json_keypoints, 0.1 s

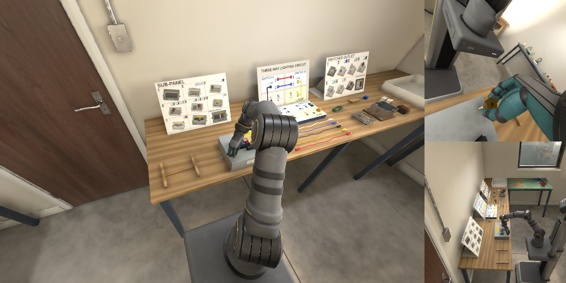R 408 -110 108, 0 0 -100, -50 86 0, 19, tips 12 20 104, 20 51 106, 5 52 105. Base. Camera 15 133 681, 64 -22 -74, -32 -95 0
{"arm": {"points": [408.3, -109.7, 228.2, 417.9, -127.1, 108.3, 398.2, -93.4, 108.2], "thumb": [12.4, 20.1, 104.5], "index": [19.8, 51.0, 105.6], "middle": [5.1, 52.4, 105.1]}, "base": [0.0, 0.0, 0.000]}

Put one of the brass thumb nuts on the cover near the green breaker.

{"arm": {"points": [407.2, -109.1, 225.0, 412.9, -119.9, 105.0, 401.0, -99.6, 104.9], "thumb": [12.4, 28.1, 103.5], "index": [19.5, 49.6, 105.2], "middle": [4.9, 47.7, 103.5]}, "base": [0.0, 0.1, 0.000]}
